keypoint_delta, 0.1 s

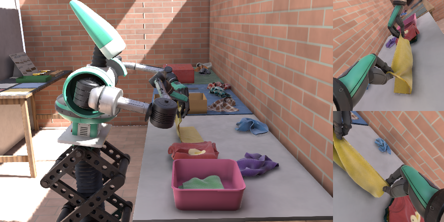R 64 449 1553, 8 100 2, 96 -9 26, 0, tips 17 35 125, 22 50 126, 7 49 126, -12 47 121, -28 49 109. L 68 452 1785, 15 95 -27, -47 31 82, 0, tips 17 -43 124, 23 -54 127, 7 -49 125, -12 -47 122, -28 -49 110. Base. Camera 600, -1 27 96, 100 2 0

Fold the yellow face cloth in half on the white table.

R492503496501501503500501503t503540479i496477489m498489493r500500500l500500500 L487504497499501504500501505t503464479i495527487m499510494r500500500l500500500 B500500500
